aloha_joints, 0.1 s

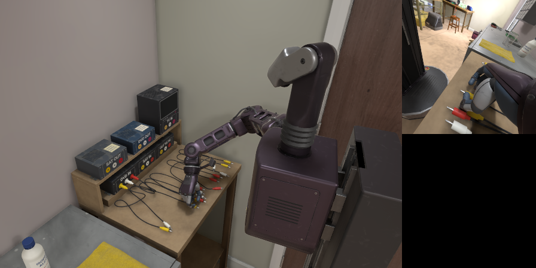R joints 54 63 -88 92 119 -58 -67, 349 -218 820, -34 4 -94, 13 99 -1, 10, tips 14 24 91, 15 56 92, 6 36 62, -8 33 56, -18 33 50. Torso joints 707. Base. Camera 56 538 1619, 30 -80 -51, -93 -37 3
[0.945, 1.091, -1.541, 1.599, 2.075, -1.007, -1.175, 0.12, 0.014, 0.024, 0.091, 0.015, 0.056, 0.092, 0.006, 0.036, 0.062, -0.008, 0.033, 0.056, -0.018, 0.033, 0.050, 0.707, 0.000, 0.000, 0.000]

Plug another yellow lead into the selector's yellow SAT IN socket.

[0.896, 1.114, -1.549, 1.646, 2.058, -0.947, -1.179, 0.12, 0.014, 0.023, 0.091, 0.015, 0.056, 0.092, 0.006, 0.036, 0.062, -0.008, 0.033, 0.056, -0.018, 0.033, 0.050, 0.707, 0.000, 0.000, 0.000]
